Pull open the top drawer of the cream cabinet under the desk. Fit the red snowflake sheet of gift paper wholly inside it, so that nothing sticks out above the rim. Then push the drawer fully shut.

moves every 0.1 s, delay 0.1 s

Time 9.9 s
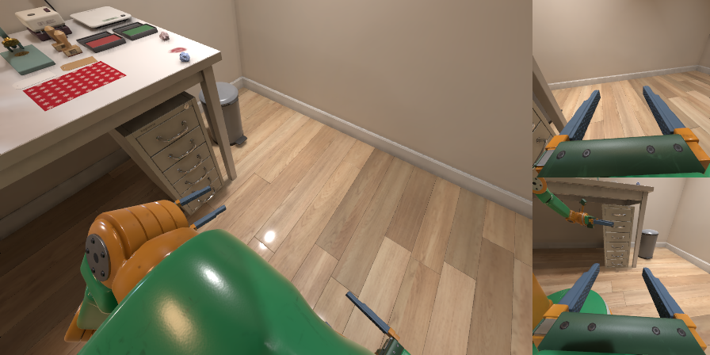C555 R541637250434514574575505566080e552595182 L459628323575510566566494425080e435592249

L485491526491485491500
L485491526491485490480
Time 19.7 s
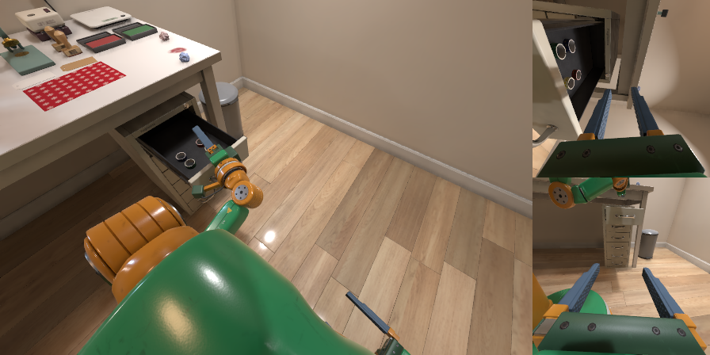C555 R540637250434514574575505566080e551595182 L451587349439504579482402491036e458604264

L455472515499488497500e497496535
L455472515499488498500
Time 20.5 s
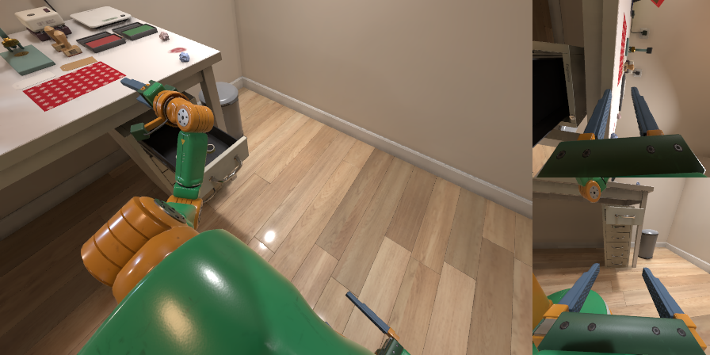C555 R541637250434514574575505566080e551595181 L413563362418511557481402491036e453596293

L451484510491491494500
L449491508490492492500
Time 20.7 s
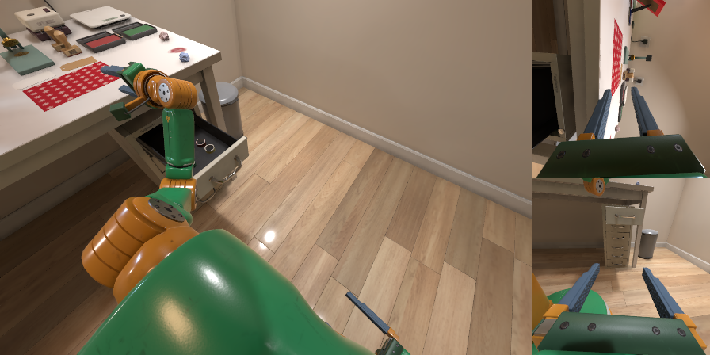C555 R541637250434514574575505566080e551595181 L403558364415517550478403496036e451589301

L448498506489494491500
L450502503489496490500
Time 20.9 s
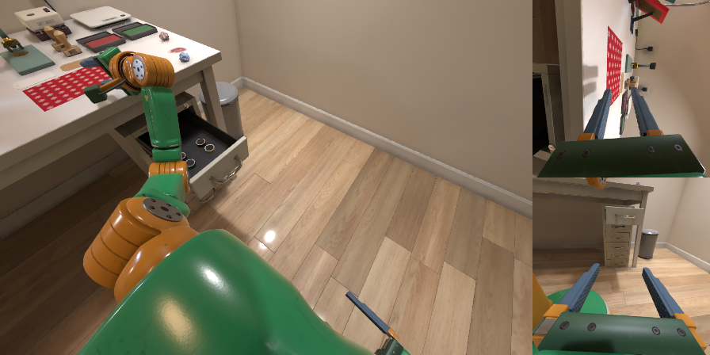C555 R541637250434514574575505566080e551595181 L392557366414526543472404502036e448582306

L454505501490497489500
L461507500492498490500
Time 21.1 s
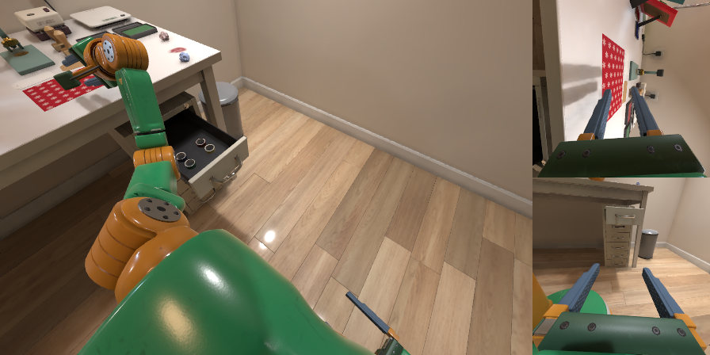C555 R541637250434514574575505566080e552595181 L382557366415536538465407508036e444574309

L469507500493498492500
L477506499494499494500
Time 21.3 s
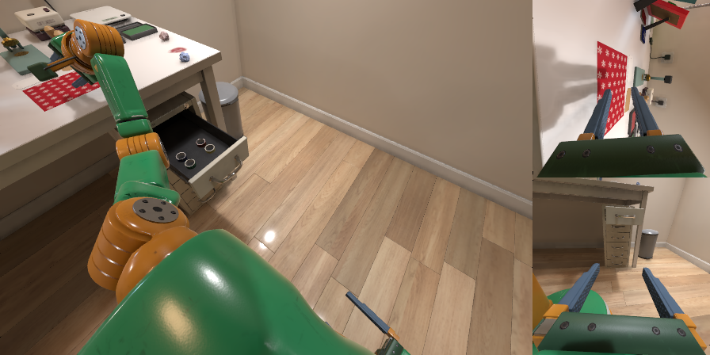C555 R541637250434514574575505566080e552595181 L374559367417543534458410513036e441567310

L481505499495499495500
L487505499497500496500
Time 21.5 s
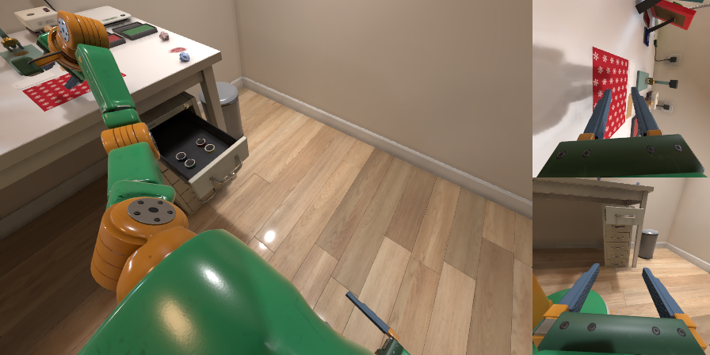C555 R541637250434514574575505566080e552595181 L369560366418548532455412516036e438562311

L494503499
hold
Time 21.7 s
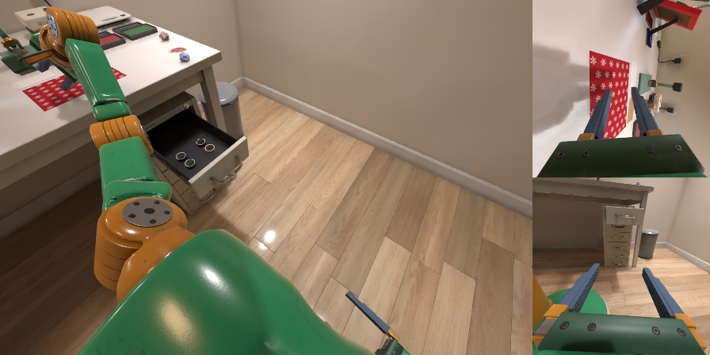C555 R541637250434514574575505566080e552595181 L367561366419551530452414517036e437558311

L501500500500500499500
L500500499
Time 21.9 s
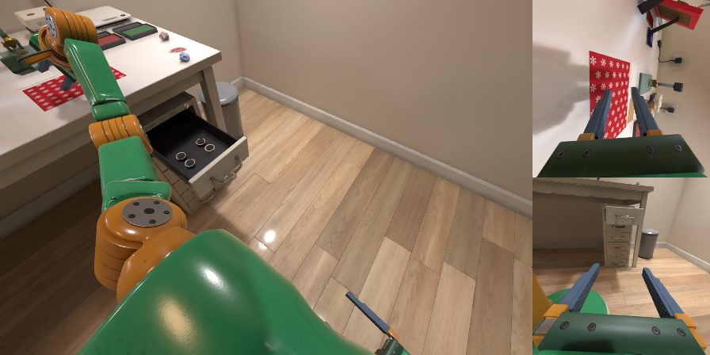C555 R541637250434514574575505566080e552595181 L367561366420551531452414517036e437558311

L500500499500500500500
L500501499
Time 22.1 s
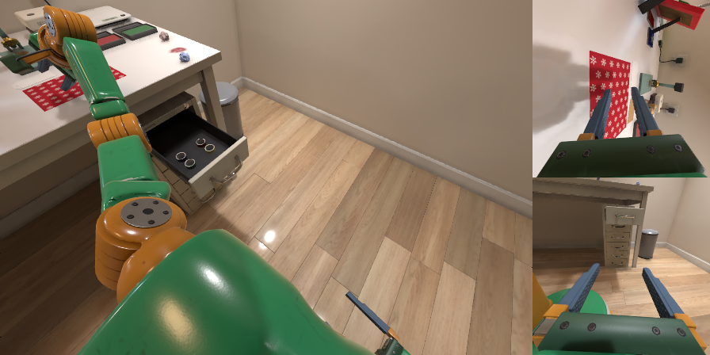C555 R541637250434514574575505566080e552595181 L367561366420551530452414517036e436557311

L501503499
L500505499
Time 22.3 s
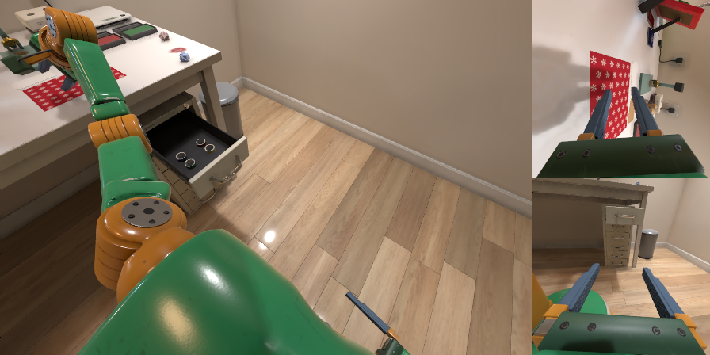C555 R541637250434514574575505566080e552595181 L367561366420551530452414518036e436557311

L500506499
L501506499
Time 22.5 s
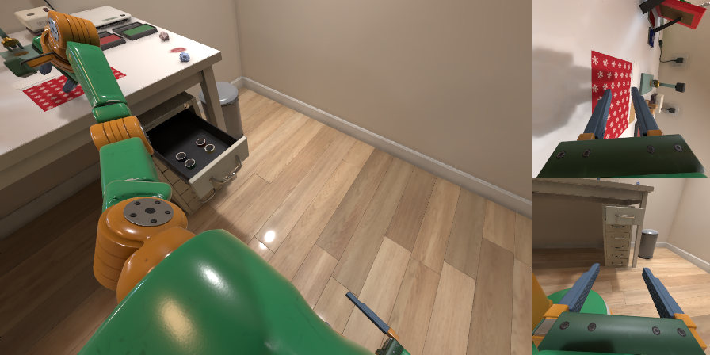C555 R541637250434514574575505566080e552595181 L367562366420551530452414517036e437558310

L501506499
L500499499500500500500
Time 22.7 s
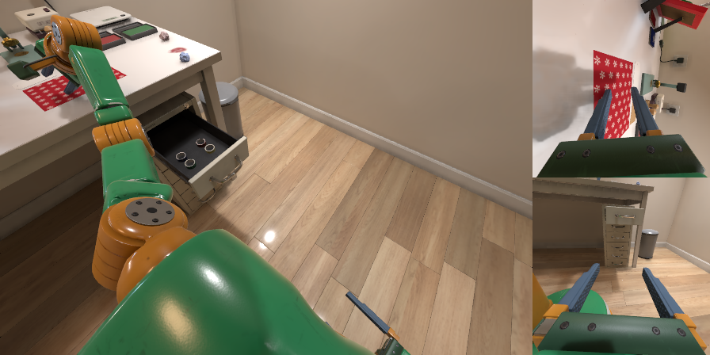C555 R541637250434514574575505566080e552595181 L367563366419551531452414517035e437559310

L500499499
hold
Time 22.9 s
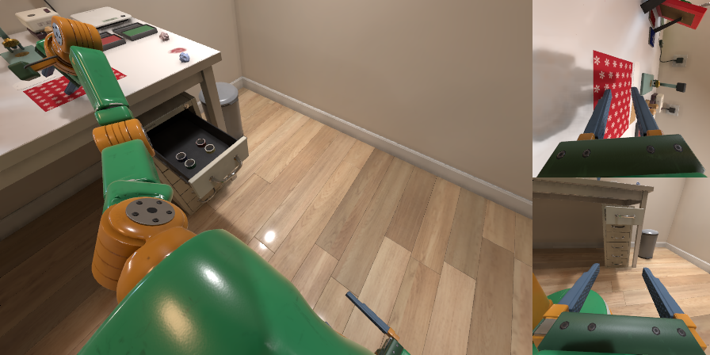C555 R541637250434514574575505566080e551595182 L366563366419551531452414517036e436560310

hold
hold
hold
